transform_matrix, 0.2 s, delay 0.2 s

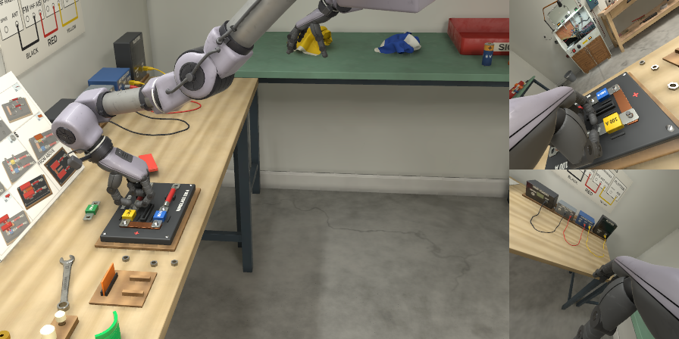R 408 -474 183, 0 0 -100, 100 0 0, 96, tips 15 -12 123, 26 105 124, 5 106 125, -16 106 122, -40 102 103. L 450 319 32, 0 0 -100, 84 55 0, 0, tips 15 -35 108, 22 -57 110, 5 -44 69, -11 -40 62, -27 -38 56. Base. Camera -372 1160 704, 46 -76 -46, -86 -50 -3
right matrix: 0.000 1.000 0.001 0.408 1.000 0.000 -0.001 -0.474 -0.001 0.001 -1.000 0.183; gripper: 0.096; thumb: 0.015 -0.012 0.123; index: 0.026 0.105 0.124; middle: 0.005 0.106 0.125; ring: -0.016 0.106 0.122; little: -0.040 0.102 0.103
left matrix: -0.548 0.837 0.002 0.450 0.837 0.548 -0.002 0.319 -0.003 0.000 -1.000 0.032; gripper: 0.000; thumb: 0.015 -0.035 0.108; index: 0.022 -0.057 0.110; middle: 0.005 -0.044 0.069; ring: -0.011 -0.040 0.062; little: -0.027 -0.038 0.056
base: 0.000 0.000 0.000

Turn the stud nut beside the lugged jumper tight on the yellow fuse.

right matrix: 0.000 1.000 0.000 0.408 1.000 0.000 0.000 -0.474 0.000 0.000 -1.000 0.183
left matrix: -0.525 0.851 -0.003 0.449 0.851 0.525 0.002 0.318 0.003 -0.001 -1.000 0.033; thumb: 0.015 -0.037 0.108; index: 0.022 -0.055 0.109
